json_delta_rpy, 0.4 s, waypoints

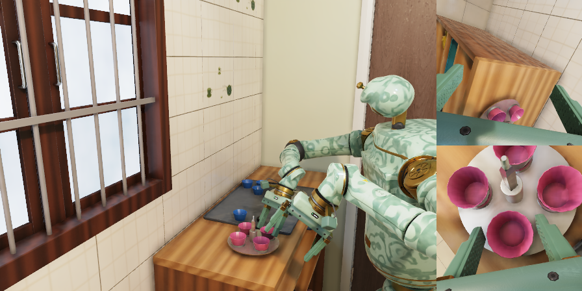R 490 18 49, 38 35 -86, 68 -74 0, 64. L 441 313 164, 56 -8 -82, 82 -12 57, 110. Base. Camera 505 1149 609, 13 -96 -23, -99 -13 -1

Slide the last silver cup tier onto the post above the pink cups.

{"right": {"position": {"x": -7.4, "y": -10.9, "z": 18.2}, "rotation": {"roll": 0.0, "pitch": 0.0, "yaw": -0.5}}, "left": {"position": {"x": -0.1, "y": -0.2, "z": 0.1}}, "base": {"forward": 0.1, "left": 0.1, "turn_left": 0.0}}
